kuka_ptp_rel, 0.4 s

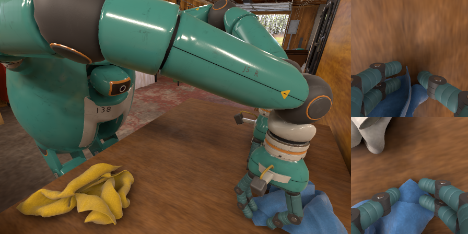R joints 118 31 -108 52 118 -71 -128, 633 -83 822, -1 0 -100, -98 21 1, 22, tips 0 -20 146, 12 19 146, -12 19 146. L joints 124 33 -117 65 -57 62 130, 601 66 825, 0 0 -100, 10 100 0, 19, tips 0 19 145, 12 -18 147, -12 -18 146. Torso joints 413. Base. Camera 618 -392 1138, -47 78 -41, 85 53 3

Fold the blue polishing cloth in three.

R: PTP_REL {A1 -0.34, A2 -0.16, A3 0.06, A4 -0.25, A5 -0.16, A6 0.15, A7 -0.09}
R: GRIP(22.2)
L: PTP_REL {A1 -0.37, A2 -0.22, A3 -0.02, A4 -0.41, A5 -0.05, A6 -0.13, A7 -0.18}
L: GRIP(19.9)
